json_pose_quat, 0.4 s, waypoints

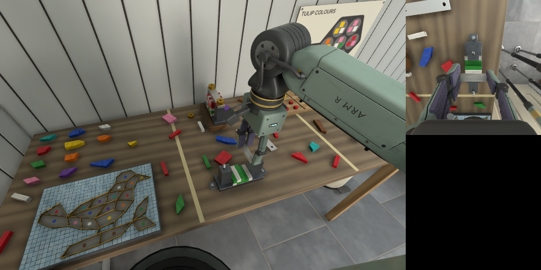R 487 -232 128, 0 0 -100, -100 0 0, 49. Base. Camera 234 -24 487, 67 -21 -71, -30 -95 0
{"arm": {"position": [0.487, -0.232, 0.128], "rotation": [0.002, -0.707, 0.707, -0.001], "gripper": 0.049}, "base": [0.000, 0.000, 0.000]}

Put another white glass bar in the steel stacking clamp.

{"arm": {"position": [0.489, -0.234, 0.096], "gripper": 0.043}}
